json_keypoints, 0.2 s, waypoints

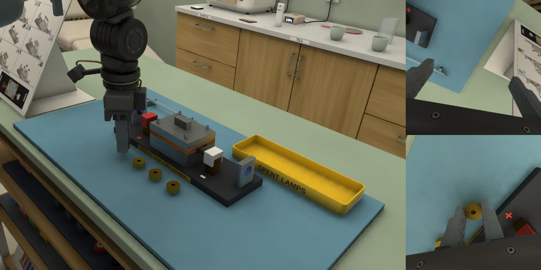R 525 -133 895, 0 0 -100, 83 55 0, 23. L 626 70 1098, 0 0 -100, 0 100 0, 110. Camera 50 -554 1258, 78 40 -48, 49 -87 7
{"right": {"points": [525.0, -133.5, 1015.2, 506.9, -145.3, 895.2, 543.1, -121.4, 895.2]}, "left": {"points": [626.0, 69.9, 1217.9, 626.1, 134.8, 1097.9, 626.1, 4.8, 1097.9]}}

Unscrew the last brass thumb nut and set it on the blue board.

{"right": {"points": [525.2, -133.5, 1004.0, 511.2, -142.6, 884.0, 539.2, -124.1, 884.0]}, "left": {"points": [626.1, 69.9, 1217.8, 626.3, 134.8, 1097.8, 626.2, 4.8, 1097.9]}}
